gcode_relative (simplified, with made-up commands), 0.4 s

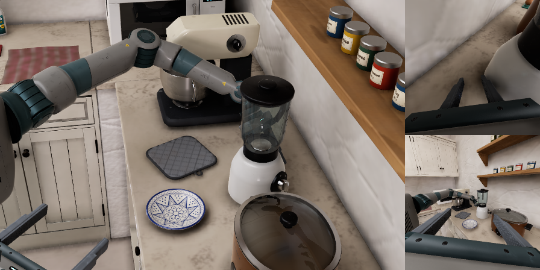R 537 -65 383, -13 99 -11, 98 10 -18, 128. L 588 747 33, 65 -15 -74, -5 -99 15, 52. Camera 1134 -565 1129, -44 69 -58, 84 55 2

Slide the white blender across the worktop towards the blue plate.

T1 G91 G1 X0.1 Y-5.2 Z-0.2 A0.0 B0.0 C-0.1 S128.0
T2 G91 G1 X3.5 Y-28.5 Z0.6 A0.0 B0.0 C-0.1 S56.0
